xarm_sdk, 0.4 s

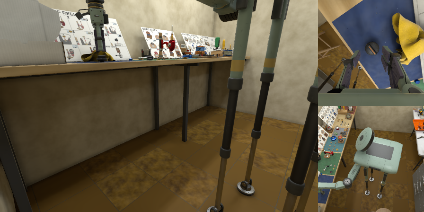R 569 500 846, -1 0 -100, 96 -29 -1, 57. Base. Camera -223 732 802, 78 -55 -30, -58 -81 -2
arm.set_servo_cartesian([568.7, 499.5, 846.2, -179.7, 0.0, 73.3])
arm.set_gripper_position(407)
base.move(0.0, 0.0, 0.0)

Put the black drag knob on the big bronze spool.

arm.set_servo_cartesian([571.1, 499.1, 828.1, -179.7, -0.1, 73.3])
